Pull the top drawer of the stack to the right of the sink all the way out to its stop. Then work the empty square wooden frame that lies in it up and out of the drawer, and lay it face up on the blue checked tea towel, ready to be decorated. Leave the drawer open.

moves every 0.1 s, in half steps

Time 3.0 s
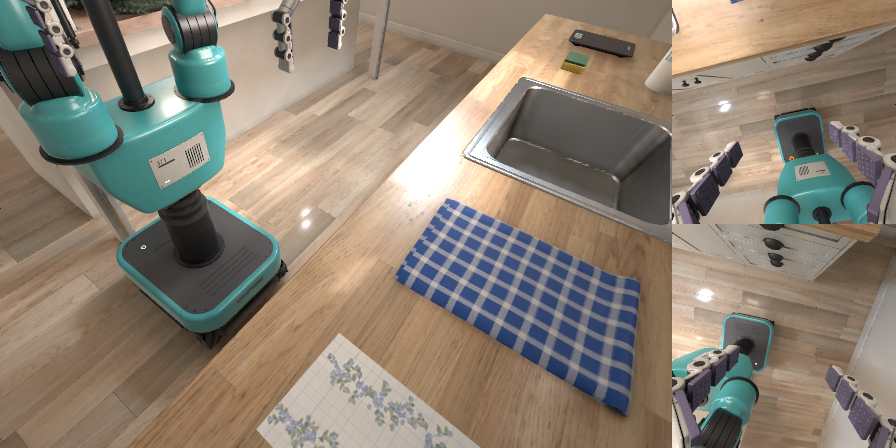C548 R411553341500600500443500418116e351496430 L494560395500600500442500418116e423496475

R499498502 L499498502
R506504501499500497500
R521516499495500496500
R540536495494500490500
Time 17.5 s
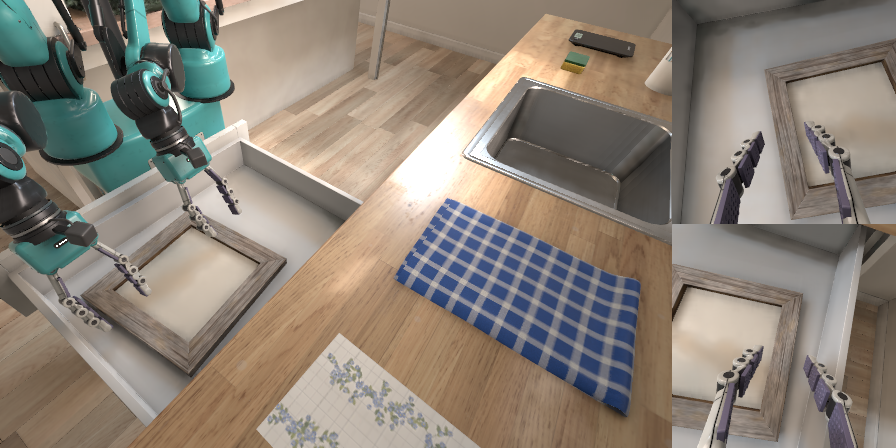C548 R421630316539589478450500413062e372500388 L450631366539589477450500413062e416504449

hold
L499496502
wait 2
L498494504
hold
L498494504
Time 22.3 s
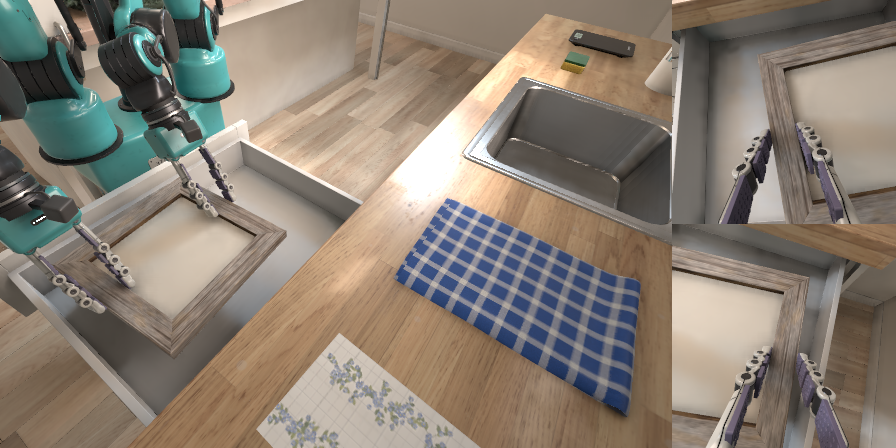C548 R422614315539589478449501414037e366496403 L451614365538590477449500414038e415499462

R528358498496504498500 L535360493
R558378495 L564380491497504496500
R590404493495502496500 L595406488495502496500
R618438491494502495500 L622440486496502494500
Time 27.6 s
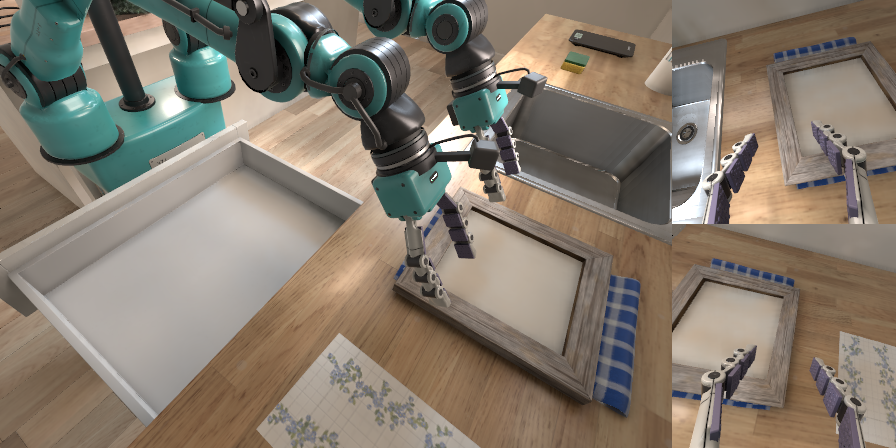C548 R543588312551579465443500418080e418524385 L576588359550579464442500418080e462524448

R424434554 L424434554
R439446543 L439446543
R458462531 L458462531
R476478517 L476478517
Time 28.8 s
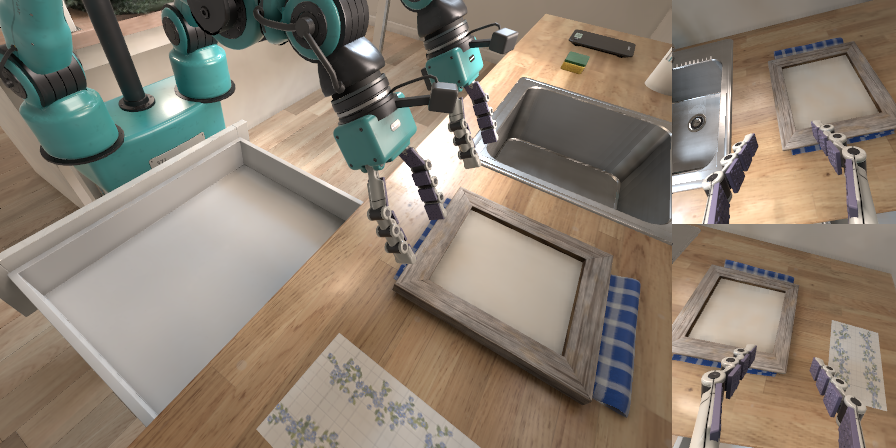C548 R533579319550579465443500418080e407512391 L566579367550579464443500418080e452512456

hold
hold
hold
hold
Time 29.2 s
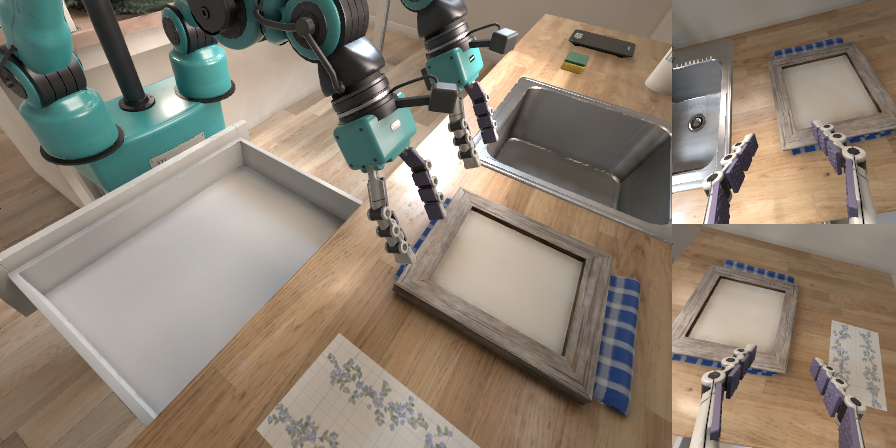C548 R533579319550579465443500418080e407512391 L566579367550579464443500418080e452512456

done
